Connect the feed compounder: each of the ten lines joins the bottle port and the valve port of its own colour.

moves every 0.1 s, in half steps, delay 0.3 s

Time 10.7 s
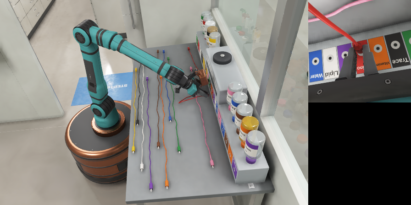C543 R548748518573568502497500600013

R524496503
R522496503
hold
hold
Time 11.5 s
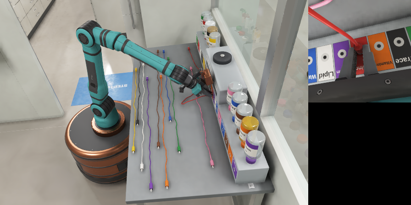C543 R554748518572569503497500600013

hold
hold
R496496504
hold
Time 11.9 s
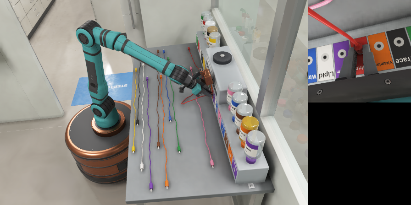C543 R554749518573569502497500600013

hold
R496496504500498500510
R498496502500498500509
R498496502
hold
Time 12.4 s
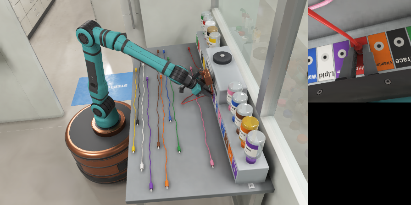C543 R554749518573568502497500600015

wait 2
R494490502
R484478501500498500500
R466460505500490500500
R446446510500476500500
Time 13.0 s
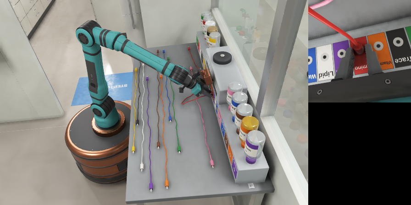C543 R553748518573568503496500600022

R438446541500464500500
R443458588500454500500
R456472635500452500506
R470486663500452500500
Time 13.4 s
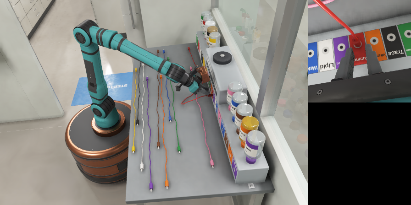C543 R547742520572568510487500599022

R478492674500454500500
R482498678500454500500
R483500677500456500500
R485502677500458500500
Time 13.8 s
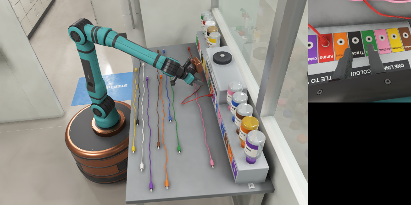C543 R541739539568568526465500594028

R488502677502458501500
R489504678503460499500
R489504677503460500500
R489504676503460500500
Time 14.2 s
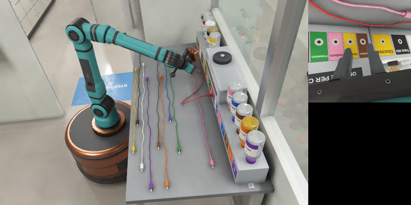C543 R539739570559569542442501581028

R491504675500460500500
R490506674500460500500
R491510675500458500500
R490512675503458500500
